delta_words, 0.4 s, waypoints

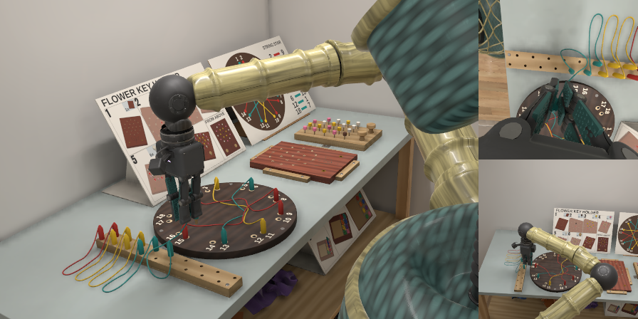R -138 500 946, 0 100 0, -70 0 71, 11. Camera 618, -3 39 92, 100 6 0

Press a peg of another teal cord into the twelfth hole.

R right 117 down 17 away 39 tipaway 0 close 11
